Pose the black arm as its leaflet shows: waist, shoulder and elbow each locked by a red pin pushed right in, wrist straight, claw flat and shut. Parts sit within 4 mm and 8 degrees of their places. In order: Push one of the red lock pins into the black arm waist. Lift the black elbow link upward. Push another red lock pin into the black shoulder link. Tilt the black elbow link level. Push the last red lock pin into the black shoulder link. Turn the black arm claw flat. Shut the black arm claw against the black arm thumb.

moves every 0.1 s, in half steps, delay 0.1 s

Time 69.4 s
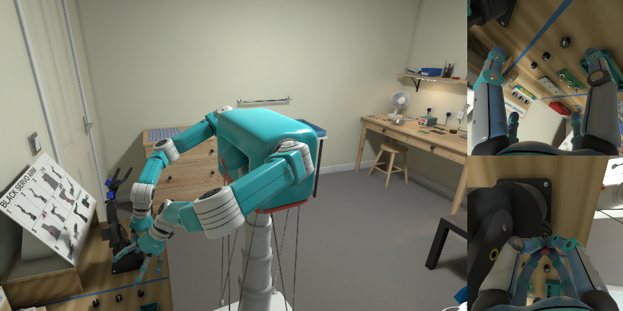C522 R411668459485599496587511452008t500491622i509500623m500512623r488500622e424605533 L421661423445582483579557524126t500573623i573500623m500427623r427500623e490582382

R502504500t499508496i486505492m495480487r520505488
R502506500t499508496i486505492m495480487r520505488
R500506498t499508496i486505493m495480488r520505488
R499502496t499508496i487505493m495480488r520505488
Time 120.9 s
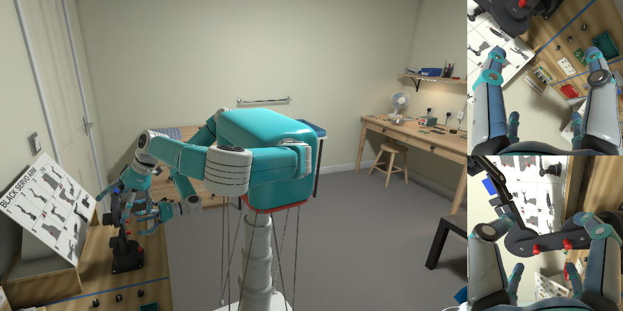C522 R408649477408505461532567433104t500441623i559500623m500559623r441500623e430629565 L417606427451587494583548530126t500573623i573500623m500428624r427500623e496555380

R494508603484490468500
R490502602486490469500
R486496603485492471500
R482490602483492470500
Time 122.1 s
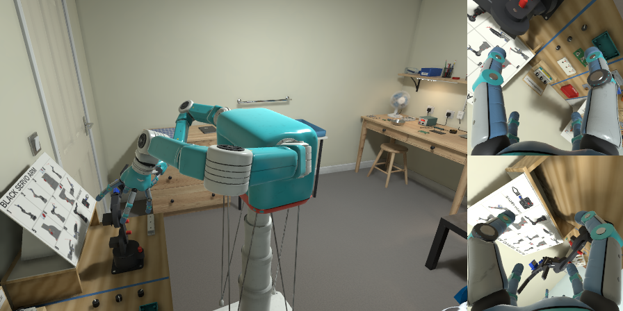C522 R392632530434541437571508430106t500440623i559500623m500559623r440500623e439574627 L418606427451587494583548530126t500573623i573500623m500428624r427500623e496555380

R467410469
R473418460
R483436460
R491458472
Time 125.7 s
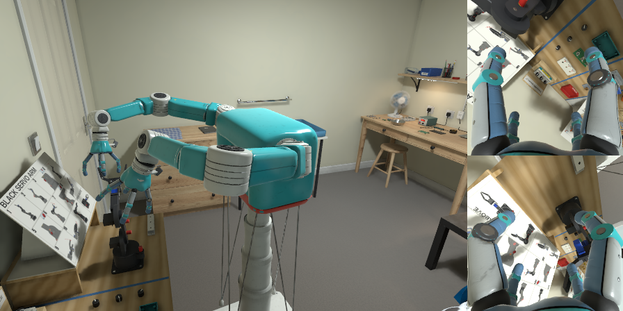C522 R365615503503596471550473418107t500440623i559500623m500561623r440500623e412561573 L418606427451587494583548530126t500573623i573500623m500428624r427500623e496555380

hold
Rm500500499
R500498500
R504492501505502505500
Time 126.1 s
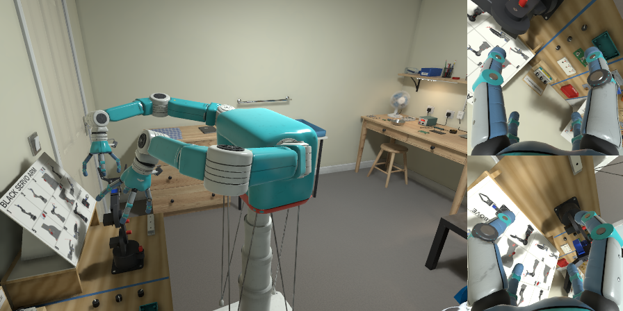C522 R365615503504596471550473418106t500440623i559500623m500560623r440500623e412562572 L418606427451587494583548530126t500573623i573500623m500428624r427500623e496555380

R510482500509500508500
R517472495512500511500
R518464489514500511500
R508464481513500509500m500500501
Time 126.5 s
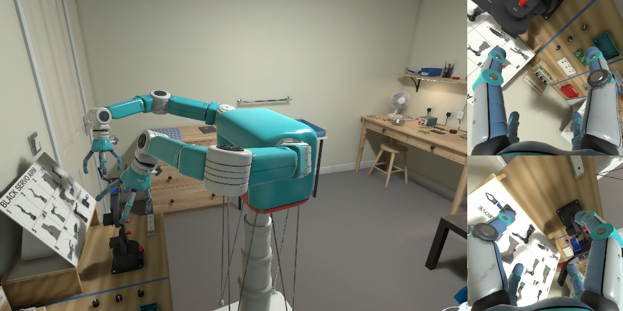C522 R367610502497598479552483416107t500440623i559500623m500560622r440500623e413557571 L417606427451587494583548530126t500573623i573500623m500428624r427500623e496555380

R494468476509500506500
R486484489506502503500
R483500505500502502500m500499500
R487510516492504498500e499506514
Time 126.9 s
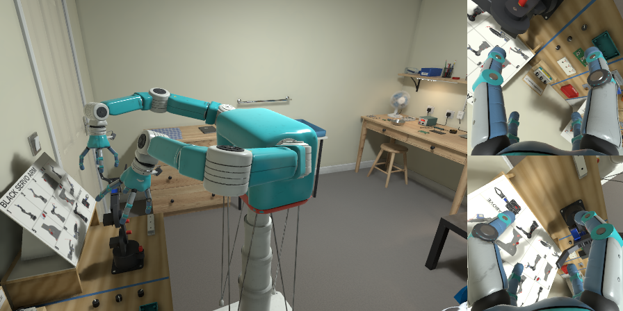C522 R365607499494598482551488415107t500440623i559500623m500560623r440500623e413555566 L417606427451587494583548530126t500573623i573500623m500428624r427500623e496555380

R494514521487506495500
R498518522483506493500
R498520522482506490500
R500522522480506490500
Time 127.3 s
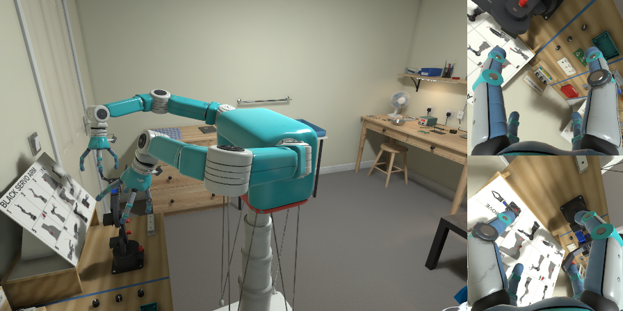C522 R364611503499596471547475415107t500440623i559500623m500561623r440500623e413559573 L418606427451587494583548530126t500573623i573500623m500428624r427500623e496555380

R500522518480506490500
R501524516482506490500m500498500
R501524516482504490500
R501524515482504490500m500498501
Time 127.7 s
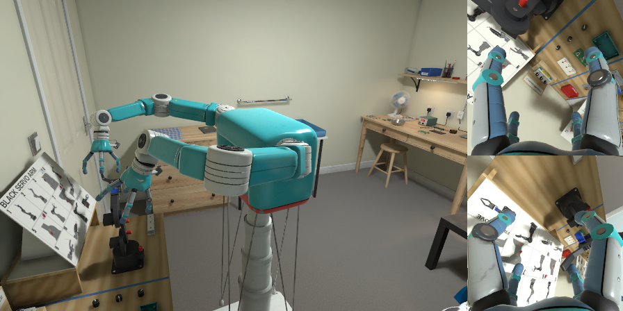C522 R363617506504591458541460418106t500440623i559500623m500560623r440500623e413565580 L417606427451587494583548530126t500573623i573500623m500428624r427500623e496555380

R502524513482504488500
R502522511482504488500
R502522511483504491500
R502518509487502493500
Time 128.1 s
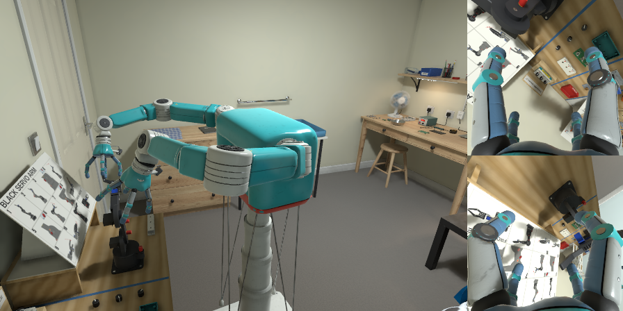C522 R363622508510584446535446423106t500440623i559500623m500560623r440500623e413572585 L417606427451587494583548530126t500573623i573500623m500428624r427500623e496555380

R503510505491502494500
Rm500498500
R502492498
R508476489498500498500e501484496
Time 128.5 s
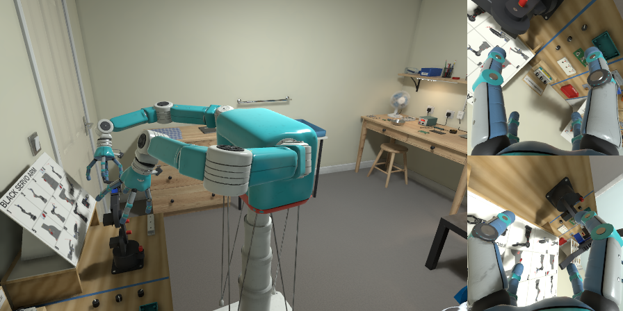C522 R363623509512581443532442425105t500440623i559500623m500559623r440500623e413574586 L417606427451587494583548530126t500573623i573500623m500428624r427500623e496555380

R514462480495500495500m500500499
R521456476493500495500m500501500
R530460471493502493500
R536464472492502490500
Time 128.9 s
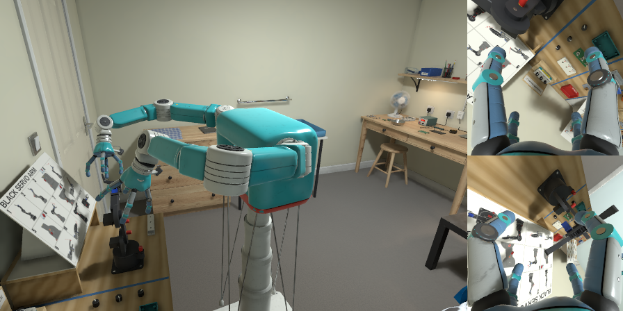C522 R367616505515579440530439427105t500440623i559500623m500559623r440500623e413571585 L417606427451587494583548530126t500573623i573500623m500428624r427500623e496555380

R542472472492502490500
R547486477492502490500
R549500481492500490500
R536518491491500492500
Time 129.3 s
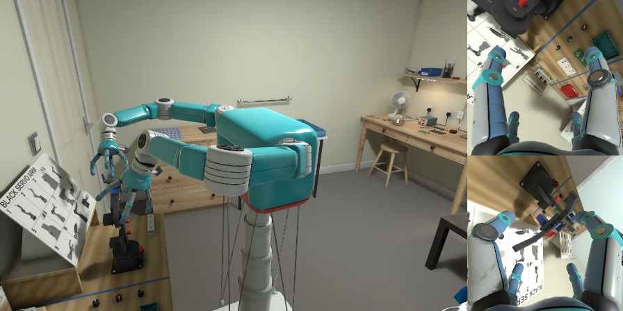C522 R377613498520573435524432431106t500440623i559500623m500560623r440500623e414570588 L418606427451587494583548530126t500573623i573500623m500428624r427500623e496555380

R523530498493502495500e502518513
R511526506e502512509 Le502496500
R504516509498500498500e501506504
Re498508500
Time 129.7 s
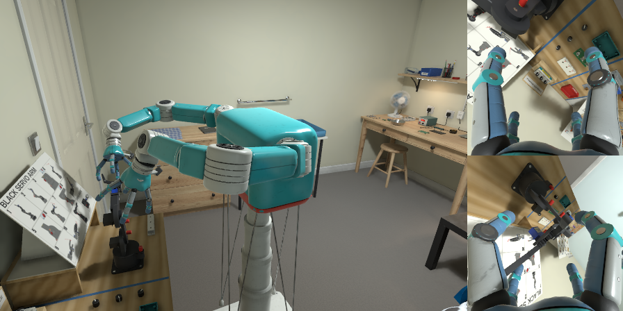C522 R380618499522570432521429433106t500440623i559500623m500560623r440500623e414573591 L418606427452587494583548530126t500573623i573500623m500428624r427500623e496555380

R500498502
hold
R502500500
hold
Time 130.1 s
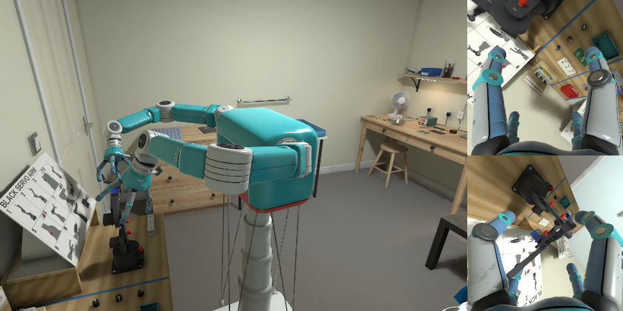C522 R380619499522570432521429433106t500440623i559500623m500560623r440500623e414574591 L417606427451587494583548530126t500573623i573500623m500428624r427500623e496554380

hold
R504496501
hold
R502496500
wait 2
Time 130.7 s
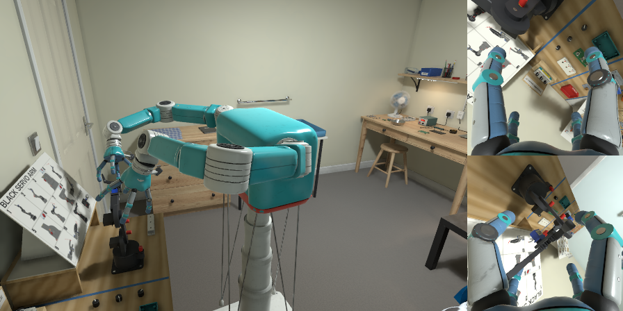C522 R380619499522570432521429433106t500440623i559500623m500560623r440500623e414574591 L417606427451587494583548530126t500573623i573500623m500428624r427500623e496554380

R500498502t500504500i496500500m500496500r504500500
R498500502502500500500t500512500i488500500m500489500r512500500
R498500502i488500500m500489500r512500500
R498500502502500502500t500509500i488500500m500489500r512500500
Ri501500500m500489500r498500500
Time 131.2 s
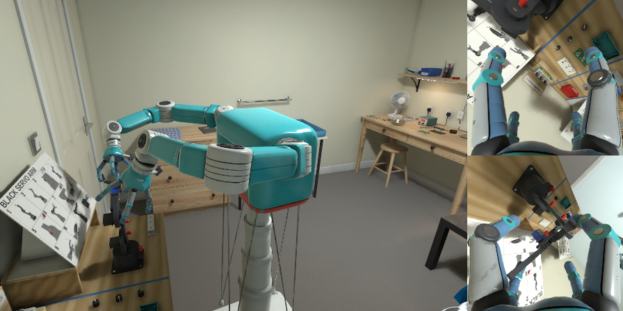C522 R379619499522571433521429432088t500450623i552500623m500551623r448500623e414574590 L417606427451587494583548530126t500573623i573500623m500428624r427500623e496554380

Rt500503500m500488500
Rt500505500m500488500
Rt500507500m500489500
Rt500511500m500495500
